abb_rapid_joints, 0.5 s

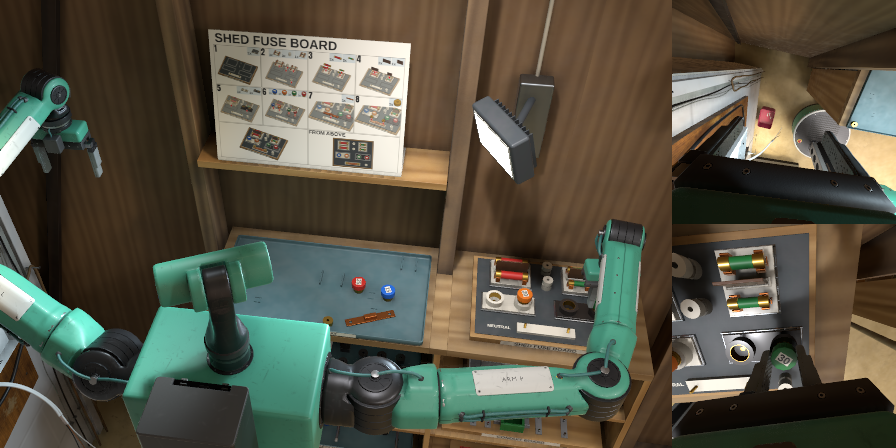R joints 92 83 -86 73 -92 95 165, 504 -727 68, 0 0 -100, 8 -100 0, 33. L joints 150 63 -124 90 115 -112 24, 499 477 342, 0 0 -100, 0 -100 0, 110. Torso joints 501. Base. Camera -673 -312 1387, 71 12 -69, 15 -99 -2
T_ROB_R: MoveAbsJ [91.6,82.5,-86.2,72.8,-91.5,95.1,165.4], vmax, fine, tool0;
T_ROB_R: g_MoveTo 33.1;
T_ROB_L: MoveAbsJ [150.5,62.8,-124.0,89.8,115.3,-111.6,23.9], vmax, fine, tool0;
T_ROB_L: g_MoveTo 110.0;
Set_torso [500.7];
Set_base [0.0,0.0,0.0];

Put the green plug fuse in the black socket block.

T_ROB_R: MoveAbsJ [91.7,82.5,-86.0,72.9,-91.6,95.3,165.7], vmax, fine, tool0;
T_ROB_R: g_MoveTo 44.0;
Set_base [0.0,0.1,0.0];
